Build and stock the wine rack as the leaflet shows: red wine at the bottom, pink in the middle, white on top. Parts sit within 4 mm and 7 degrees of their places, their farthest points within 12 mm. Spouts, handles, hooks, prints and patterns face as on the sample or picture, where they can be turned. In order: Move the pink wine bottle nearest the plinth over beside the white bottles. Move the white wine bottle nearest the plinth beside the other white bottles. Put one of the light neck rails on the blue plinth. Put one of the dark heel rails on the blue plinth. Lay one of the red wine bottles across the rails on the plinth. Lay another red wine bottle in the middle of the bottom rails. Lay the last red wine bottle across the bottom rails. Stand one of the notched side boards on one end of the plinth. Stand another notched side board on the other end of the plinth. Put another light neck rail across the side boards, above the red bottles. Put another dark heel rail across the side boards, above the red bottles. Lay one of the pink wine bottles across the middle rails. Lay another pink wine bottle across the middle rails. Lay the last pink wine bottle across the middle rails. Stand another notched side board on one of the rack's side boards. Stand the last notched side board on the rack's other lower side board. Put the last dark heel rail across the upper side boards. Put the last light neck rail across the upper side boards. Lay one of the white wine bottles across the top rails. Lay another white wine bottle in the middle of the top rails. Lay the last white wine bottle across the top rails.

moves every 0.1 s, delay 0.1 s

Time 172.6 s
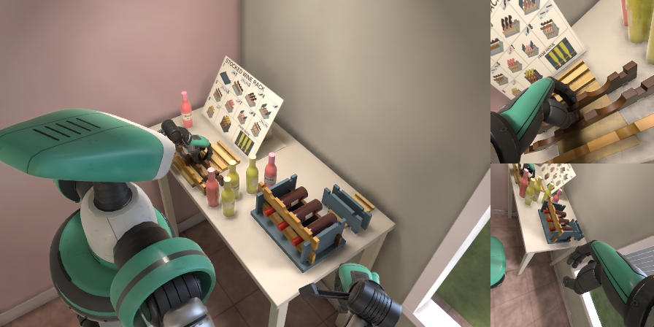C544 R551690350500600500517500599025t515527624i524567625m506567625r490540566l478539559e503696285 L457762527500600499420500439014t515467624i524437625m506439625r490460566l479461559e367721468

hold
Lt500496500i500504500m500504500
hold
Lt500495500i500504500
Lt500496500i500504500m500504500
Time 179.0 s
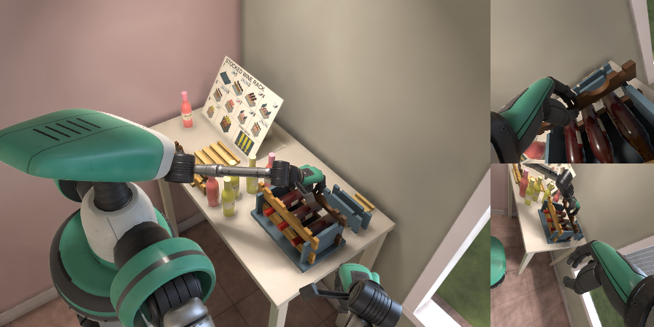C544 R551690350500600500517500599025t515527624i524567625m506567625r490540566l478539559e503696285 L555732459519597515420524446006t515463624i523442625m506442625r490460559l480462554e447710466

L500502499
L500501499
L500501499499500499500
L500502500
L499501502499500499500
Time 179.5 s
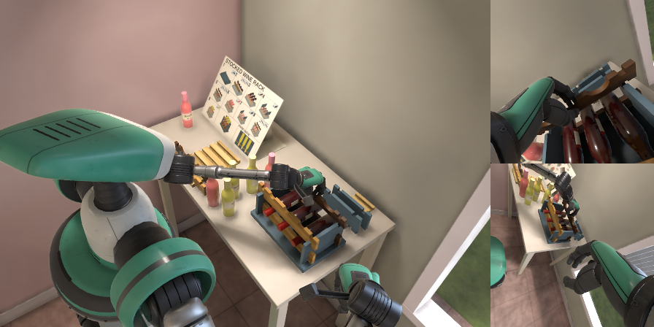C544 R551690350500600500517500599025t515527624i524567625m506567625r490540566l478539559e503696285 L556733458520597514420525446006t515463624i523442625m506442625r490460559l480462554e447711466

L498502503
L499502502499500500500
L500501500
hold
hold
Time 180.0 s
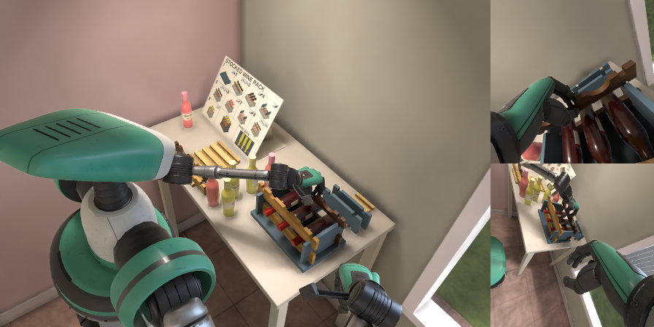C544 R551690350500600500517500599025t515527624i524567625m506567625r490540566l478539559e503696285 L555734459520597513420524445006t515463624i523442625m506442625r490460559l480462554e446711466

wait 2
L500501500500499500500
L500503499
L498503499499499500500
L498501498499499501500
L498500499499499502500
L499500499499500502500
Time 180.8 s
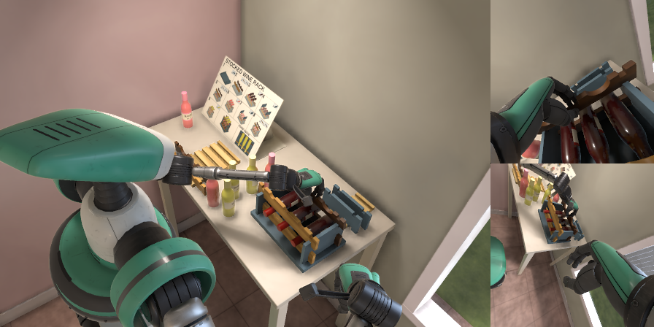C544 R551690350500600500517500599025t515527624i524567625m506567625r490540566l478539559e503696285 L555735458519597513421523444006t515463624i523442625m506442625r490460559l480462554e447712466

hold
L499500500500500500500
L500501500501500499500
L500501500501500498500
hold
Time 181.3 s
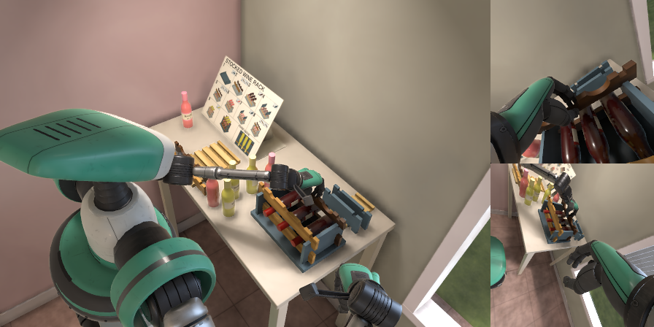C544 R551690350500600500517500599025t515527624i524567625m506567625r490540566l478539559e503696285 L555735458520597513421523444006t515463624i523442625m506442625r490460559l480462554e446712466

hold
hold
L500500500498500503500
L500501500497500505500
L500501500497500503500e503495501
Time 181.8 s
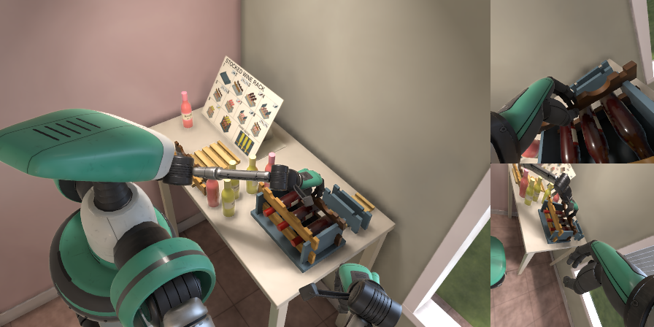C544 R551690350500600500517500599025t515527624i524567625m506567625r490540566l478539559e503696285 L555735459517598511420520444006t515463624i523442625m506442625r490460559l480462554e447711465

L499502500498500501500
L499502500
L500502500498500501500
L501503500497500504500
L502504501495500507500
